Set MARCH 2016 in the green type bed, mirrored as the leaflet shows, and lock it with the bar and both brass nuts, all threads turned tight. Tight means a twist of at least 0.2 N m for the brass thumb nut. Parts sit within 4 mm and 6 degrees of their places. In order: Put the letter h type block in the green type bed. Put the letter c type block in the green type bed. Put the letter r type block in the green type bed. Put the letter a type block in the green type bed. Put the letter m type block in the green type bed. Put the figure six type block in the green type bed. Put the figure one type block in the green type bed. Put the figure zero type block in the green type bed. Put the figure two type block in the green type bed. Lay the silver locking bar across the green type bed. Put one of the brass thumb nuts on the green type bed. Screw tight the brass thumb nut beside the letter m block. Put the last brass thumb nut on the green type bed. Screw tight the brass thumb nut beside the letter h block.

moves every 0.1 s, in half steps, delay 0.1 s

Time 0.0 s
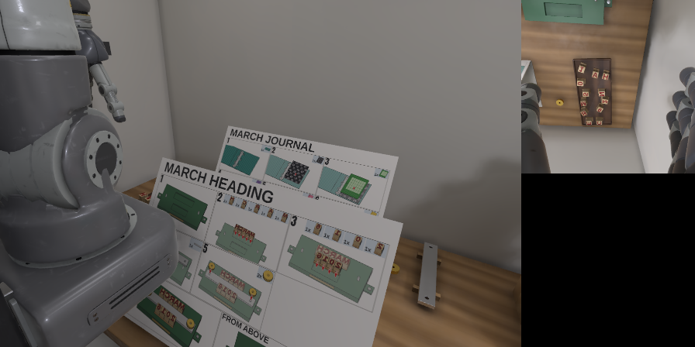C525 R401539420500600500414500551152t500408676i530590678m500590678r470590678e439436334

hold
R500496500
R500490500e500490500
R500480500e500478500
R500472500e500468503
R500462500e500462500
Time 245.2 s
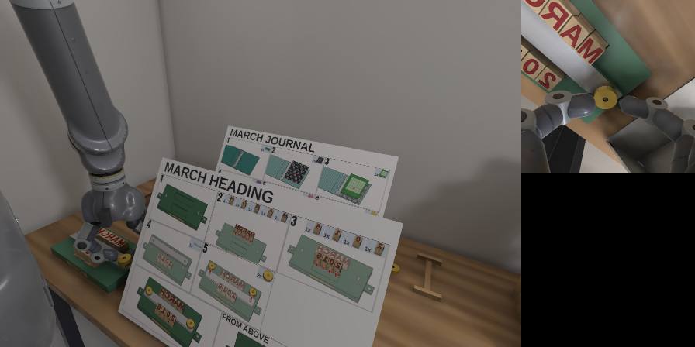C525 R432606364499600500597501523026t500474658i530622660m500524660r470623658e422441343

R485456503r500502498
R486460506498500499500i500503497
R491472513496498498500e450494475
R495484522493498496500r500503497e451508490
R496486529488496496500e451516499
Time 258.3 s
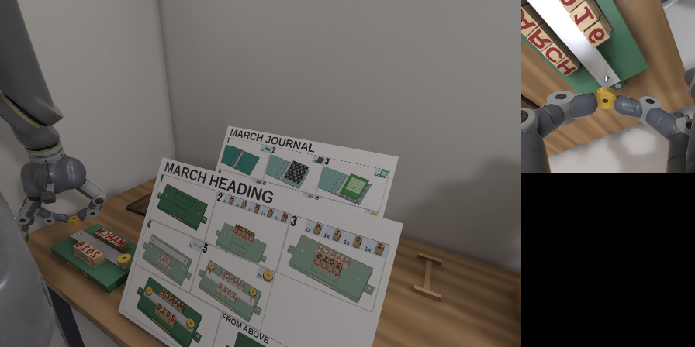C525 R392598386493598517408500461017t500476658i530595677m500517660r470596676e414439340

R500516500
R500508500
Rt500508496m500490496r500499500
hold
hold
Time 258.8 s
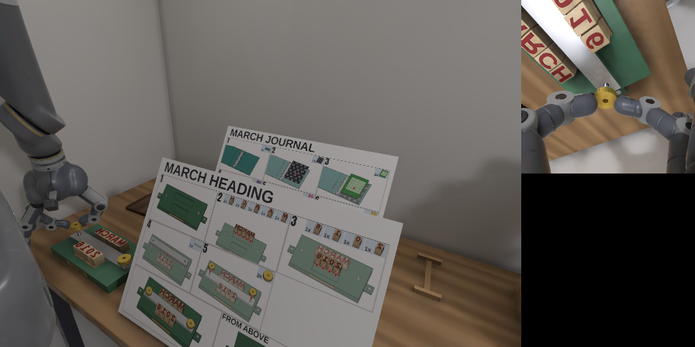C525 R392602386493598517408500461017t500476658i530595677m500517660r470595676e413442342

R500502500
R500506500502498501500
R501508503
R501510503
R501508503
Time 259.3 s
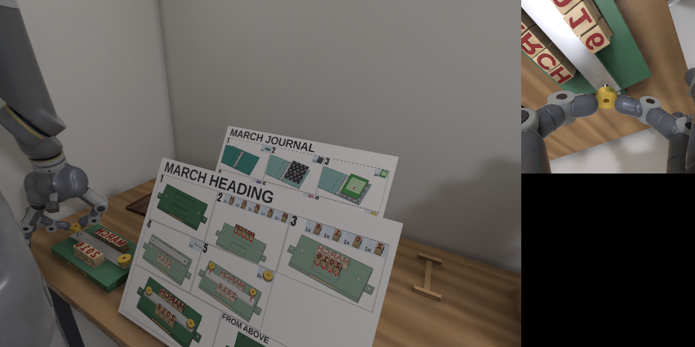C525 R392603386492598518408500460017t500477658i530595677m500517661r470595676e412442342

R500508500
R501510498
R501510498
R500508500
R500508500499502502500
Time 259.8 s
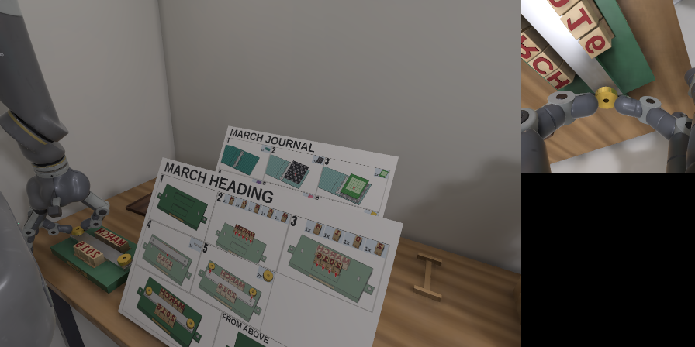C525 R392606386492598518408500460017t500477658i530595677m500517661r470595676e411444344

R500508500499514502500
R498508499500526500500
R498506499498536499500
R497506501498542499500
R497504501500538500500
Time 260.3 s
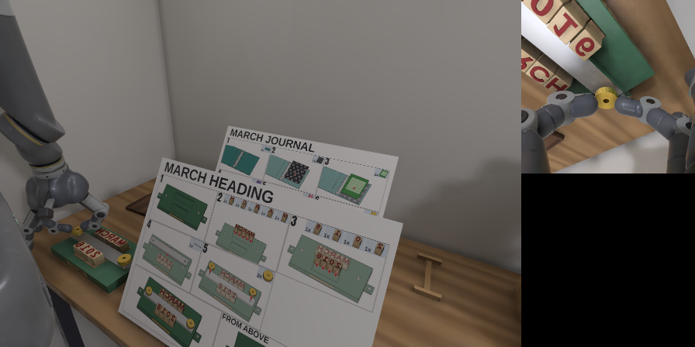C525 R392606387495598519403499477017t500477658i530595677m500517660r470595676e407445343

R498502499500528500500
R500500500500516500500
R500500500
R500496500
R500494500
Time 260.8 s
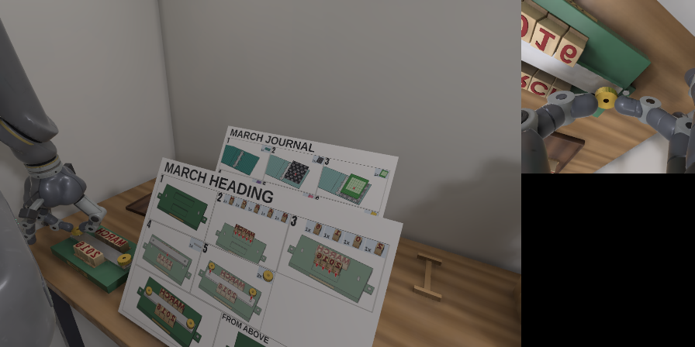C525 R392606387499598519400499499017t500477658i530595677m500517661r470595676e401445340

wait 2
Rt500505497m500492495
Rt500502499m500497498
Rt500499500m500501500
Rt500498500m500503500
Rt500496500m500504500
Rt500496500i500509496m500507500r500509496
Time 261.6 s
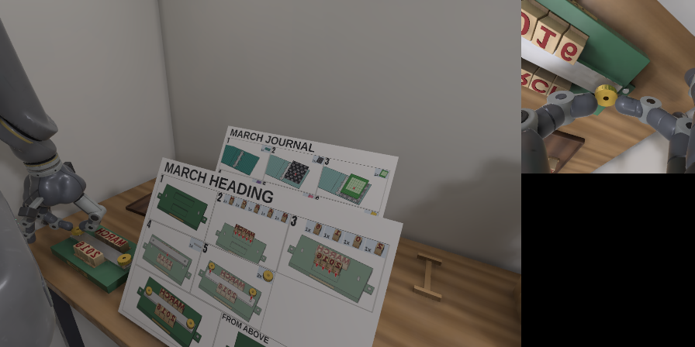C525 R392605387499598519400499499019t500476658i530595677m500518661r470595676e402444340

Rt500498499i500517491m500505499r500519490
Rt500500499i500517490m500503499r500522486
Ri500513491m500500499r500517487
Rt500501500i500511492r500511491
R500500500498496499500i500511491r500507494
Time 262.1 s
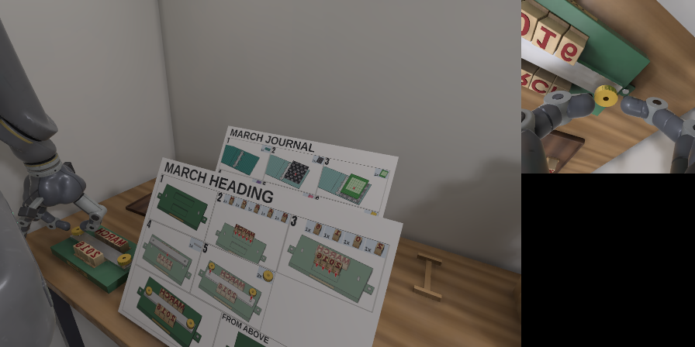C525 R392605387499598519400499499026t500474657i530614665m500524660r470618662e402444340

R500498500494476499500r500504497
R503498499492452498500r500503498
R504498502488434496500i500502498
R502502501485422494500e576514536
R502504501484418491500i500501499
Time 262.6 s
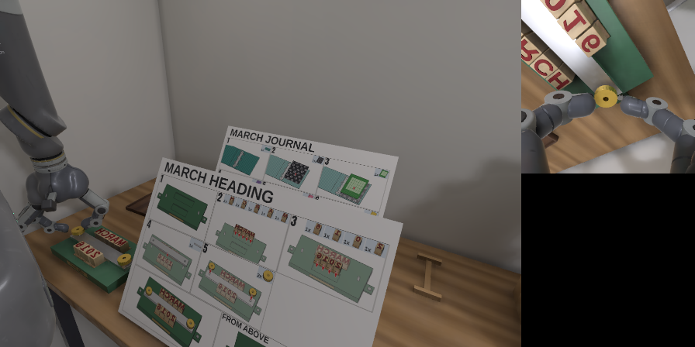C525 R392605386496600509412501452026t500474658i530624657m500523660r470625657e416445346

R500504500487420491500
R500502500492420494500
R500502500496422495500t500504500m500496500e526512514
R503504499498430499500t500505500m500495500
R502504501500442500500t500499500m500495500
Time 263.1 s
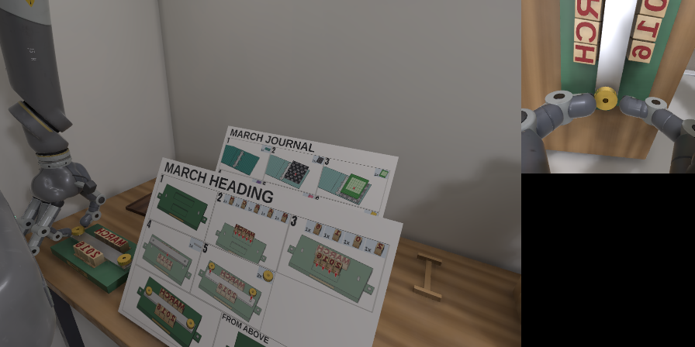C525 R392606386500600501464500407023t500475658i530624657m500521660r470625657e424449351

R501502498500468500500t500501499m500498499
R499500497500496500500t500504497i500496504m500494496r500497502
R498500499500530500500t500505498i500493506m500495497r500496504
R498500499500560500500m500495498r500496504
R498500499500582500500t500505498m500494498r500493505
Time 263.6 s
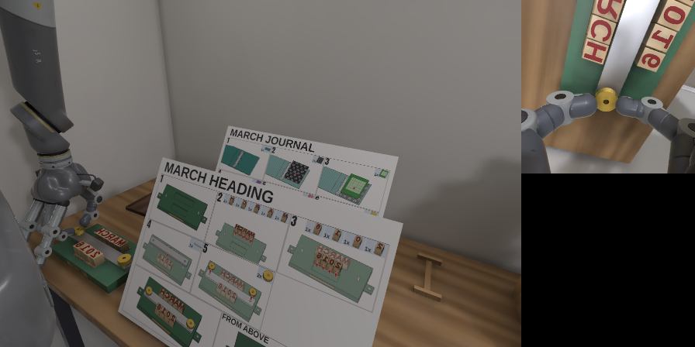C525 R393606386500600500468500405019t500476658i530620661m500518659r470622660e426450352

R497500501500596500500t500506498i500496503m500493497r500497503e460494490
R497502501500600500500t500507497i500495503m500492496r500499501
R497502501500600500500i500495503m500491496
R498502504499600502500t500508497i500496503m500490496r500502499
R498502504499600502500e464500487
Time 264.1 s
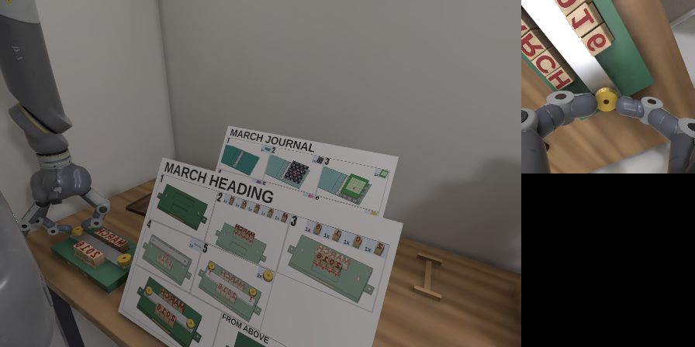C525 R392606386500600500405500469018t500476658i530613666m500518659r470617664e416448349

R498502504500600500500i500497502m500489494r500499501
R498502504500600500500t500509496i500496502m500487494r500497502
R500502504500600500500
R501502503500598500500t500510495i500497502m500486493r500497502
R503502504500598500500i500497502r500495503
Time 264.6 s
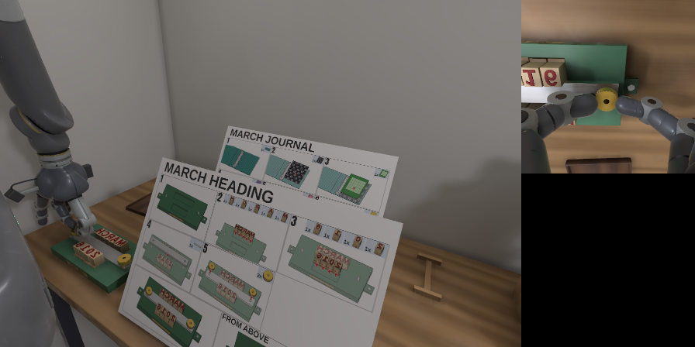C525 R392606387500600500421500561018t500477658i530608669m500518660r470613666e407448346

R503502504500600500500t500511495i500496503m500485492r500494504
R504502502500600500500i500495503m500484491r500494504
R504502502500600500500t500512494i500495503r500494504
R504502502500600500500i500496502m500483491r500495503
R504502500500600500500i500496502m500482490r500496502e455510483
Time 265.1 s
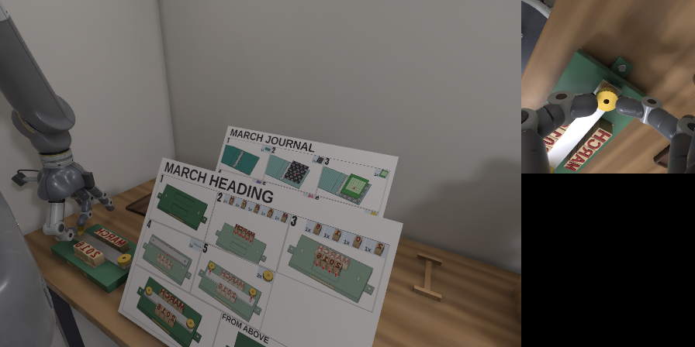C525 R392606387499600500506500600018t500477658i530602673m500518660r470605671e397449342

R504502500500598500500i500496502r500497502
R505502498500598500500i500495502r500496502
R505502498501586498500
R504502497499570497500t500509495i500498501m500487493r500499500
R504502497498540499500t500503499i500502499m500495498r500502499
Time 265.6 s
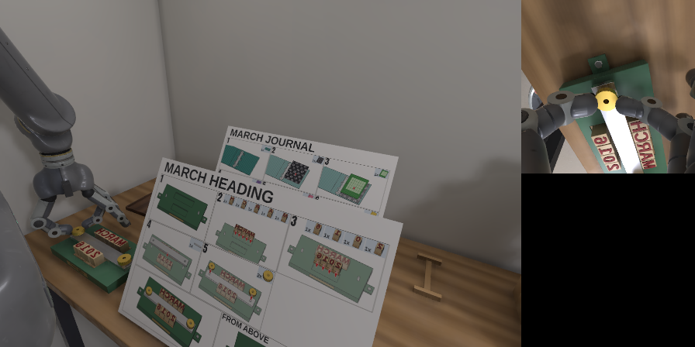C525 R393606387499600500582500558018t500477658i530596676m500518660r470599675e386452337

R503502499500512500500t500499500m500501500r500503499
Rt500498500i500502499m500502500
Rt500496500m500504500
hold
R501500498
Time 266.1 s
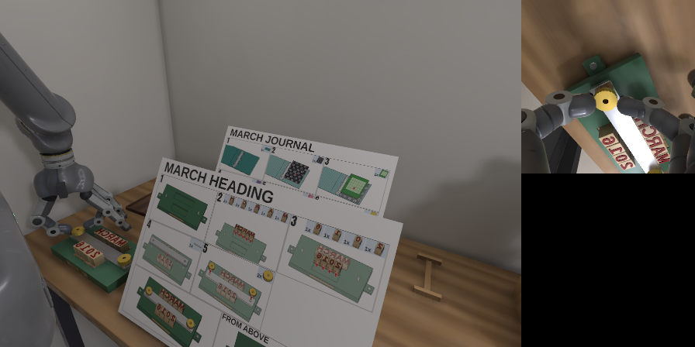C525 R393606387500600500588500547023t500474658i530598675m500521660r470603673e384453336

Rt500501500i500512493m500502500r500510494
Ri500517490r500516489
Ri500516490r500514490
Ri500513491r500509493
Ri500511492r500509493
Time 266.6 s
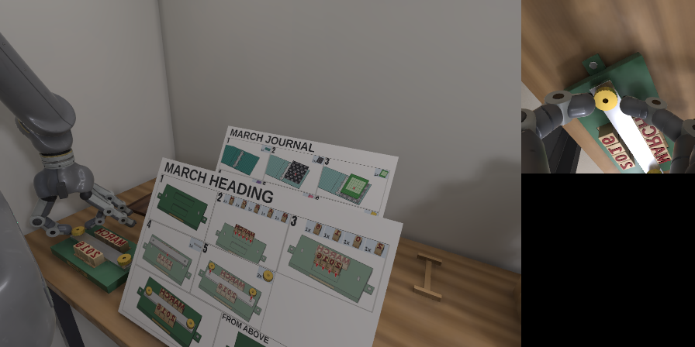C525 R393606387500600500588500548025t500474658i530614665m500523660r470617664e384452336

Ri500508494r500505496
R500500500500496500500r500504496
R500498500500470500500i500501499
R499494502500440500500r500502498
R501496503500418500500
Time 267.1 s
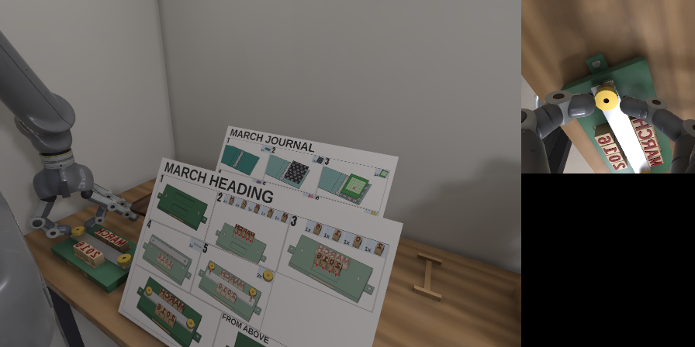C525 R393606387500600500579500562025t500474658i530624658m500523660r470623658e385452337

R499498502500406500500i500502498
R497500501500402500500
R498500499500400500500e533492515
R498498499500400500500i500503497
R498498499500400500500
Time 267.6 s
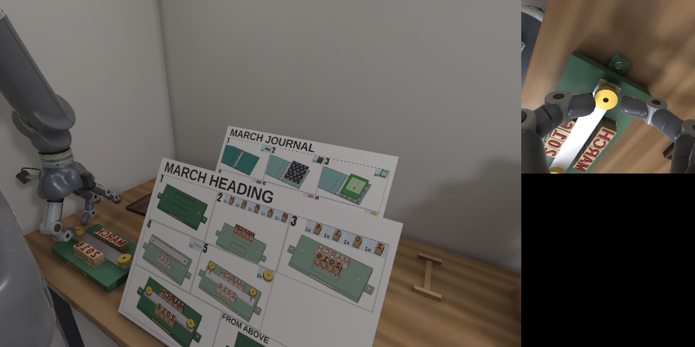C525 R393606387500600500498500600025t500474658i530623659m500523660r470624657e395449341

R500500500500402500500
R498500499500402500500
R498500499500402500500
R499500497500402500500
R499500497500400500500
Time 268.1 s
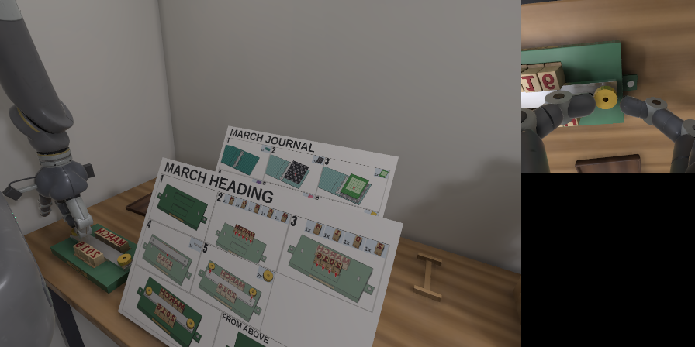C525 R392605387500600500416500555025t500474658i530622659m500523660r470624657e406448345

R499500497500400500500
R502500496500402500500
R502500496500402500500e531502510
R501502498500402500500
R501502498500402500500
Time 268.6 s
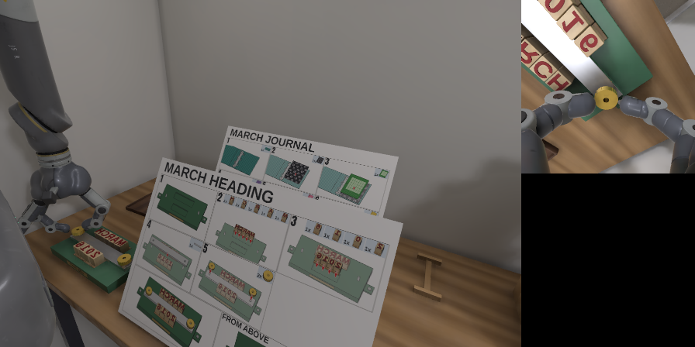C525 R392605387500600500408500461025t500474658i530622659m500523660r470624657e415448348

R503502499500402500500
R504502497500404500500t500505499i500502498m500496500
R501502498500414500500m500495500
R501502498500430500500t500501500e520506506
R498502499500460500500t500501499m500499499
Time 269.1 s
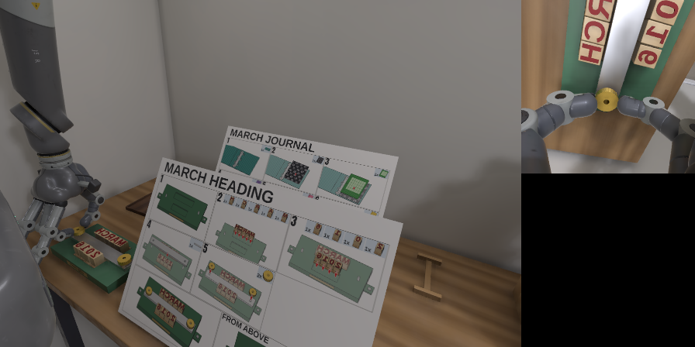C525 R393606386500600500473500404019t500476658i530621660m500519660r470624657e425450352

R498500499500494500500t500505497i500501499m500493496r500495504
R498500499500530500500t500503498i500499501m500497498r500493506
R498500499500560500500t500504499m500497499r500493506
R498500499500584500500m500496499r500495504
R498500499500596500500t500505498i500499500m500495498r500496503
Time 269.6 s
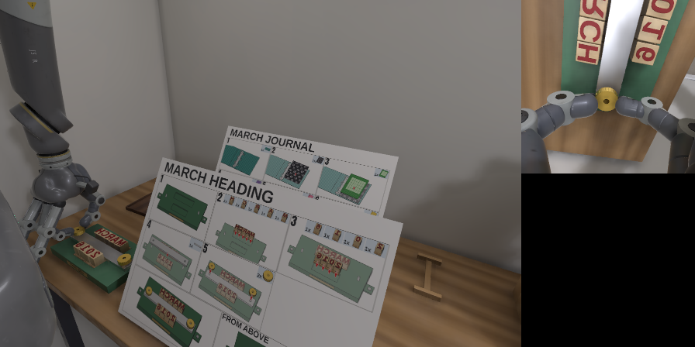C525 R392606386500600500454500411018t500477658i530620661m500518659r470618663e424450352

R497500501500600500500i500499501m500493498r500497502
R497502501500600500500t500506498i500498501m500492497r500497502
R497502501500600500500t500507497i500496503r500497502
R499502502500600500500m500491496r500497502e461498488
R499502502500600500500t500508497i500494504r500497502
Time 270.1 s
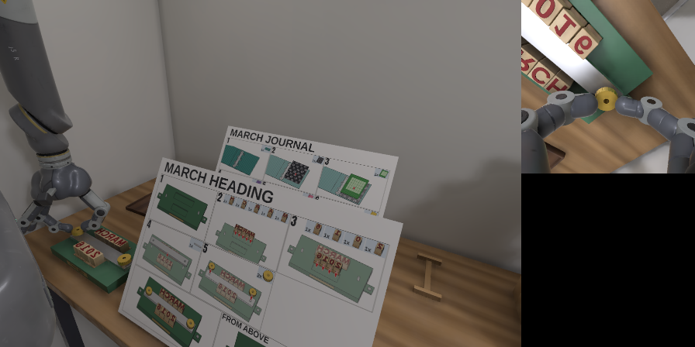C525 R392606387500600500401500488017t500477658i530616664m500518659r470613666e415448349

R499502502500600500500t500508496m500489495r500496503
R501502503500600500500t500509496i500494504r500496503
R501502503500598500500i500494504m500488494r500496503
R501502503500600500500i500494504m500487494r500496502e462502486
R501502503500600500500t500510495i500495503m500486493
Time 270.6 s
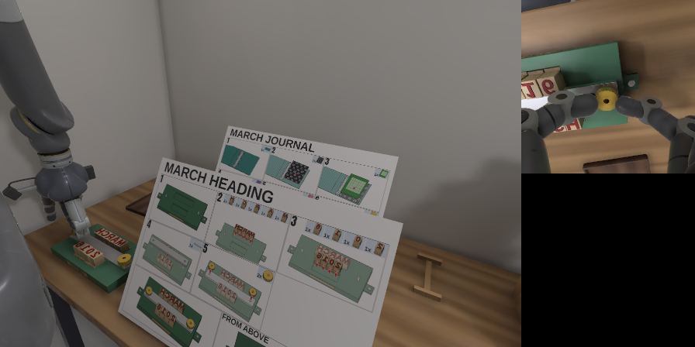C525 R392606387500600500434500575017t500477658i530608670m500518659r470608670e405448345

R501502503500600500500i500496502r500497502
R504502502500600500500t500511494i500496502m500485492r500495502
R504502502500598500500i500495502r500494503e457508483
R504502502501600498500t500512494i500495503m500484491r500495503
R503502499501600498500i500495503r500496502
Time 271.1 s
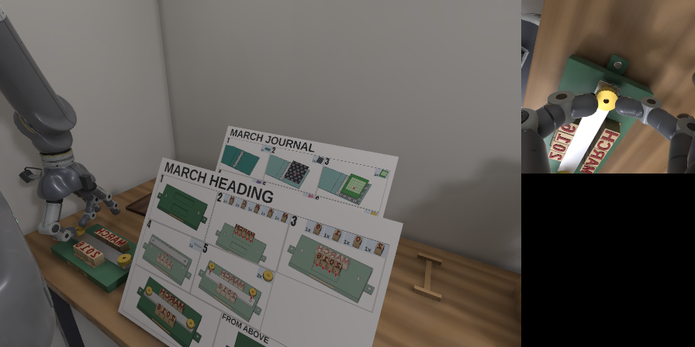C525 R393606387499600499525501597017t500477658i530601673m500518659r470600673e395450341

R503502499500598500500i500496502r500496502
R503502499500586500500
R503502499501570498500t500509496m500488494
R503502499501540498500t500503498i500501500m500496498r500501500
R503502499500512500500t500499500i500502499m500501500
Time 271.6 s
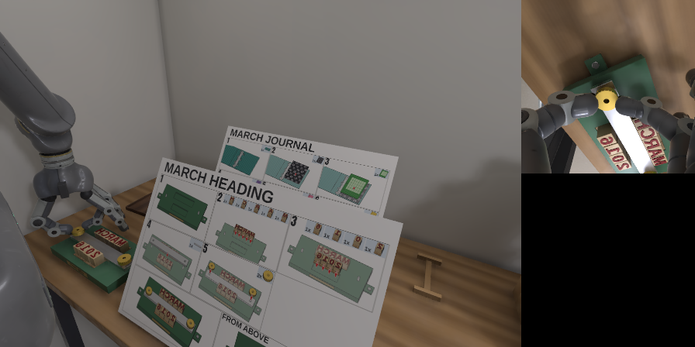C525 R393606387500600500587500549017t500477658i530596676m500518660r470596676e384452337

Rt500498500m500502500
Rt500496500m500504500
hold
R500500500
Rt500499500i500512493m500502500r500512493
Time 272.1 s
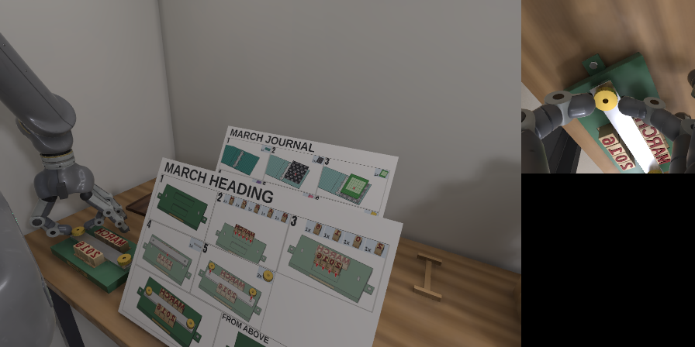C525 R393606387500600500588500548024t500474658i530598675m500521659r470598675e384453337

Rt500501500i500519489r500519488
Ri500520488m500501501r500520487
Ri500514490r500515489
Ri500508493r500508493
Rr500504496
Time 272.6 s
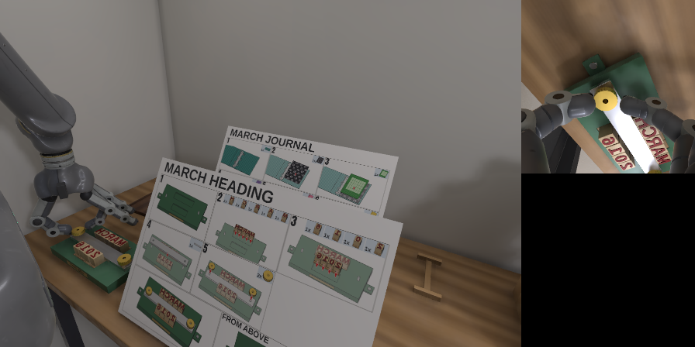C525 R393606387500600500588500548025t500474658i530620661m500523660r470621660e384453337

R500500500500496500500i500504496r500505496
R500498500500470500500i500505496r500505496
R500494500500440500500r500504496
R502496501500418500500i500503497
R499498502500406500500r500502498
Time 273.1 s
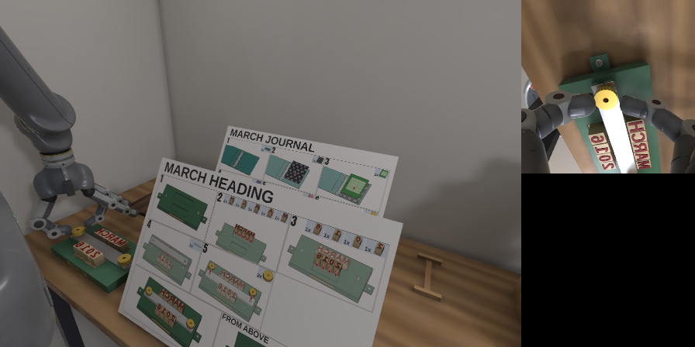C525 R393606387500600500568500573025t500474658i530625657m500523660r470623659e387451338

R496498503500402500500r500504496
R497500501500400500500
R498500499500400500500e534494514
R498498499500400500500
R498498499500402500500
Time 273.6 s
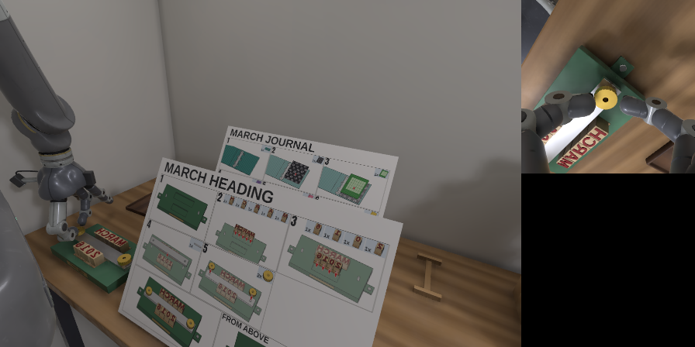C525 R392606388500600500478500598025t500474658i530625657m500523660r470622659e397449342

R499500497500402500500
R499500497500400500500
R499500497500402500500
R499500497500402500500
R501500498500402500500e532500513
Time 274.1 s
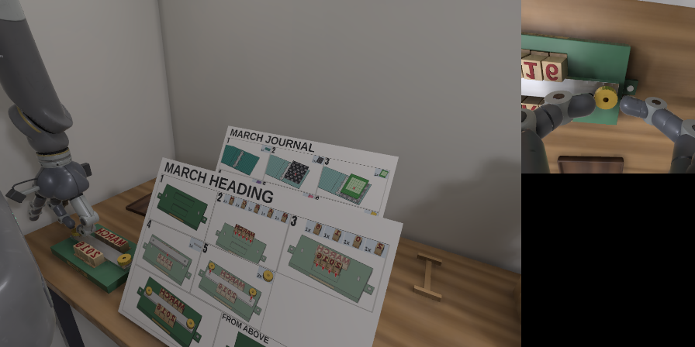C525 R392606387500600500404500528025t500474658i530625657m500523660r470622659e410448346

R501500498500402500500
R499500497500400500500
R502502496500400500500
R504502497500402500500
R503502499500402500500e533506511
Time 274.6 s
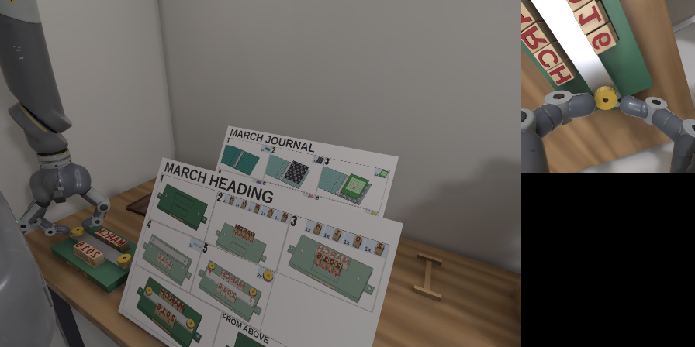C525 R392606386500600500417500444025t500474658i530625657m500523660r470622660e417448349

R501502498500404500500t500504500m500495500r500503497
R501502498500414500500t500505500
R503500499500430500500t500501500m500495500
R501500498500460500500t500503498i500498502m500496497r500502498
R498502499500494500500t500507495i500493506m500489493r500499501
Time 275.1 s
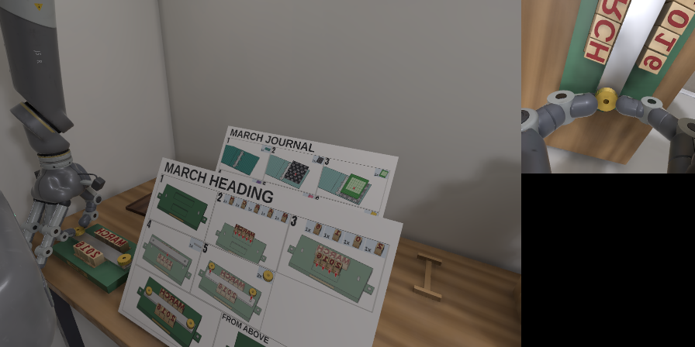C525 R393606386500600500482500402018t500476658i530625657m500518660r470621660e426450352

R498502499500530500500t500513493i500493506m500482489r500496503
R497500501500560500500t500514492i500492506m500480488r500493505
R497500501500584500500t500516492i500492506m500478488r500492506
R497500501500596500500i500492506m500479488r500492505e461492488
R497500501500600500500t500515493i500492505m500479489r500492505
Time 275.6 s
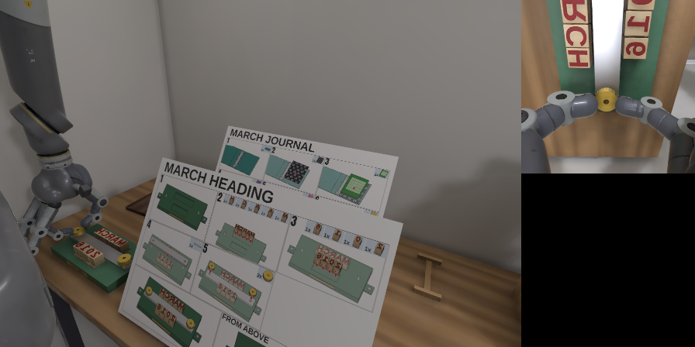C525 R392606386500600500438500422017t500477658i530614666m500518659r470613667e423450351

R496500503500600500500t500514493i500492505m500481489r500492505
R496502503499600502500t500513494i500492505m500483491r500492505
R498502504499600502500t500511494i500492505m500484492r500492504
R498502504500600500500i500493504m500485493r500495502
R500502504500600500500t500510495m500486493r500496502e456500485
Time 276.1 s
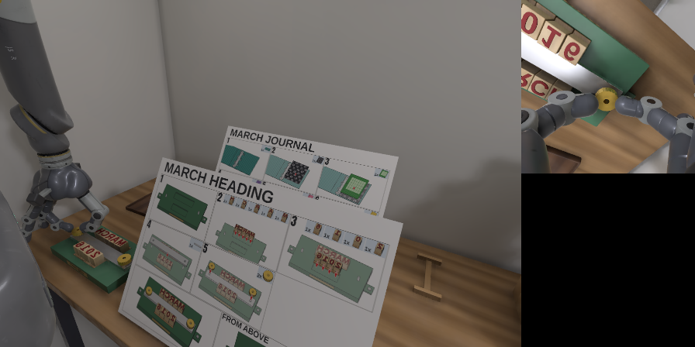C525 R392606387499600500400499507017t500477658i530601674m500518660r470600674e413448348

R500502504500600500500t500509495m500487493r500496502
R500502504500600500500i500498501m500488494
R503502504500600500500t500509496
R503502504500598500500
R503502504500598500500i500499500r500499500
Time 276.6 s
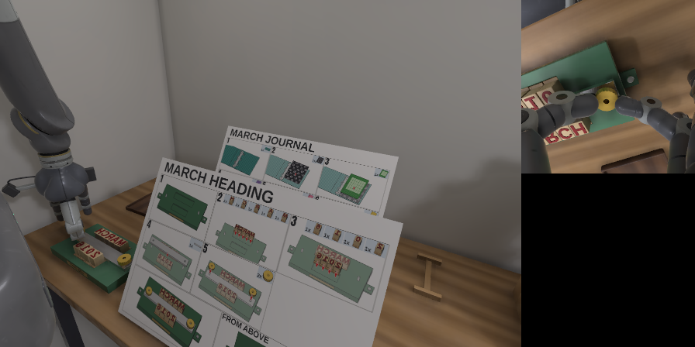C525 R392606387499600500450500587017t500477658i530598675m500518660r470595676e403448344

R504502502500600500500m500489494
R504502502500600500500i500499500
R504502500500600500500i500498501
R504502500500600500500
R504502500500598500500
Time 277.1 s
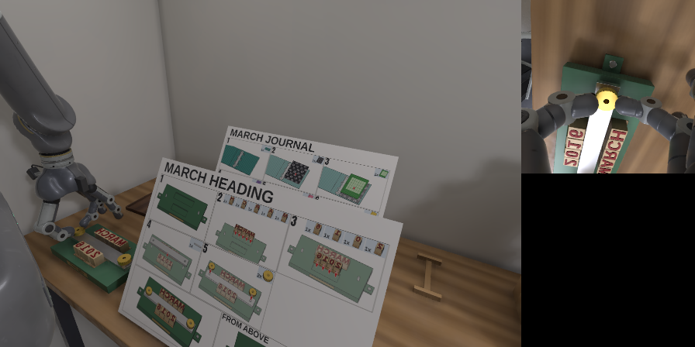C525 R393606387499600500543500590017t500477658i530596676m500518660r470594676e393450341

R505502498500586500500e454514480
R504502497498570499500t500506497m500492496
R503502499499540497500t500502499m500497499
R503502499501512498500t500499500m500501500
Rt500498500m500502500
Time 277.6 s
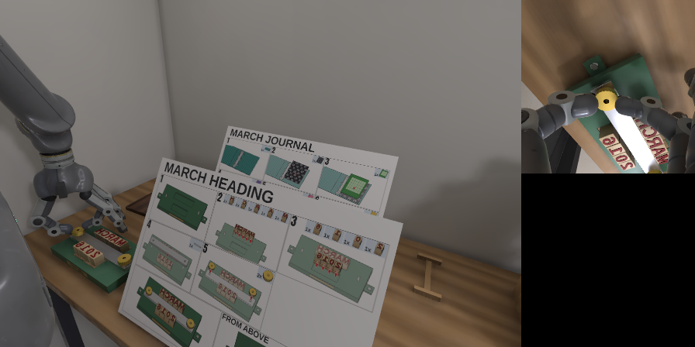C525 R393606387500600500588500547017t500477658i530595677m500517660r470594676e383453336

Rt500496500m500504500
Rt500496500m500504500
R501500498500500500500
Rt500499500i500511494m500502500r500511494
Rt500501500i500517491r500517491
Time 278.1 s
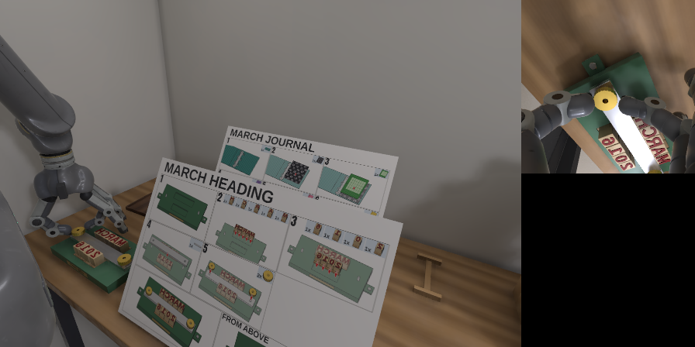C525 R393606387500600500588500547025t500473658i530595676m500522660r470595676e383453336

Ri500517490m500501500r500517490
Ri500516489r500515490
Ri500512491r500513491
Ri500510492r500510493
R500500500500494500500r500506495
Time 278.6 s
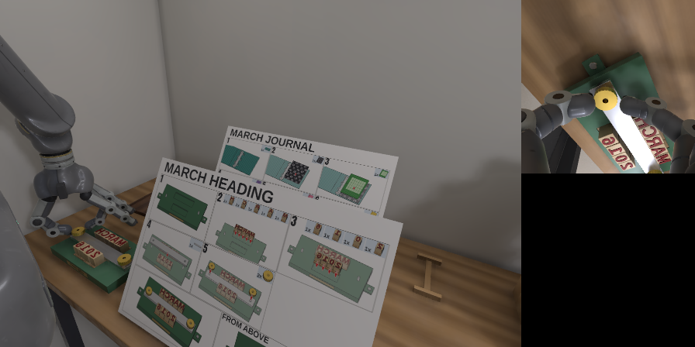C525 R393606387500600500588500548025t500474658i530620661m500523660r470621661e383453336

R500498500500470500500i500503497
R499494502500442500500
R499496502500418500500i500502498
R500500500500404500500i500504497
R499500502500402500500
